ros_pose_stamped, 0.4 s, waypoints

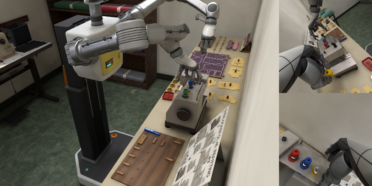R 566 5 293, 0 0 -100, 100 1 0, 80, tips 10 -1 135, 22 106 136, 4 85 132, -11 43 71. L 567 322 327, 0 0 -100, -12 99 0, 13, tips 16 -35 134, 26 -67 134, 7 -61 135, -11 -47 60. Base. Camera 804 -996 894, -38 74 -55, 90 44 -4
right_pose: {position: {x: 0.5657, y: 0.0046, z: 0.2927}, orientation: {x: -0.705, y: -0.710, z: 0.000, w: 0.001}}
right_gripper: {position: 0.0802}
right_thumb: {thumb_x: 0.0101, thumb_y: -0.0009, thumb_z: 0.1351}
right_index: {index_x: 0.0216, index_y: 0.1060, index_z: 0.1363}
right_middle: {middle_x: 0.0043, middle_y: 0.0851, middle_z: 0.1324}
right_ring: {ring_x: -0.0107, ring_y: 0.0434, ring_z: 0.0714}
left_pose: {position: {x: 0.5669, y: 0.3216, z: 0.3274}, orientation: {x: 0.063, y: -0.998, z: 0.001, w: 0.000}}
left_gripper: {position: 0.0132}
left_thumb: {thumb_x: 0.0159, thumb_y: -0.0345, thumb_z: 0.1338}
left_index: {index_x: 0.0256, index_y: -0.0667, index_z: 0.1345}
left_middle: {middle_x: 0.0067, middle_y: -0.0612, middle_z: 0.1353}
left_ring: {ring_x: -0.0106, ring_y: -0.0468, ring_z: 0.0604}
base: {forward: 0.0000, left: 0.0000, turn_left: 0.000}

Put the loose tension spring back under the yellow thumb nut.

right_pose: {position: {x: 0.5657, y: 0.0056, z: 0.2928}, orientation: {x: -0.705, y: -0.710, z: 0.000, w: 0.001}}
right_gripper: {position: 0.1037}
right_thumb: {thumb_x: 0.0089, thumb_y: -0.0087, thumb_z: 0.1340}
right_index: {index_x: 0.0256, index_y: 0.1106, index_z: 0.1352}
right_middle: {middle_x: 0.0064, middle_y: 0.1104, middle_z: 0.1355}
right_ring: {ring_x: -0.0108, ring_y: 0.0434, ring_z: 0.0715}
left_gripper: {position: 0.0001}
left_thumb: {thumb_x: 0.0110, thumb_y: -0.0476, thumb_z: 0.1298}
left_index: {index_x: 0.0246, index_y: -0.0594, index_z: 0.1328}
left_middle: {middle_x: 0.0064, middle_y: -0.0563, middle_z: 0.1332}
base: {forward: 0.0000, left: -0.0001, turn_left: 0.000}
